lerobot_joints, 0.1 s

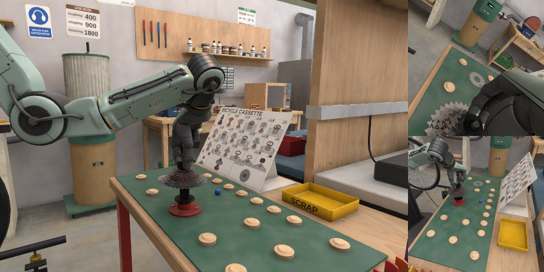R joints 7 26 86 40 -113 -84, 598 58 145, 1 0 -100, -5 100 0, 31, tips 20 32 148, 31 82 150, 8 81 149, -13 51 67. Torso joints 780. Base. Camera 456 -625 340, 27 95 -18, 96 -28 0
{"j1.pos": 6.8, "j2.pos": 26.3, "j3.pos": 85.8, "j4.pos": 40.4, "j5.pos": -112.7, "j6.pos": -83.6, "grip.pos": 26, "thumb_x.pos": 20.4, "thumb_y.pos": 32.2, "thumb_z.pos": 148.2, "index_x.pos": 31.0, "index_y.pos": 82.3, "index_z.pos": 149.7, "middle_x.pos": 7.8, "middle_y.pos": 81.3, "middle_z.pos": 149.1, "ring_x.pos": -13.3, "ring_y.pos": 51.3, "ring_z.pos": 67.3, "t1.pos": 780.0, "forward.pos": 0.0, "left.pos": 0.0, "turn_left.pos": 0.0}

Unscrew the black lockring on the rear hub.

{"j1.pos": 6.4, "j2.pos": 27.5, "j3.pos": 83.8, "j4.pos": 40.0, "j5.pos": -114.1, "j6.pos": -85.9, "grip.pos": 15, "thumb_x.pos": 20.4, "thumb_y.pos": 32.2, "thumb_z.pos": 147.2, "index_x.pos": 31.0, "index_y.pos": 83.3, "index_z.pos": 149.7, "middle_x.pos": 7.8, "middle_y.pos": 80.3, "middle_z.pos": 149.1, "ring_x.pos": -13.3, "ring_y.pos": 51.0, "ring_z.pos": 67.0, "t1.pos": 779.9, "forward.pos": 0.0, "left.pos": 0.0, "turn_left.pos": 0.0}
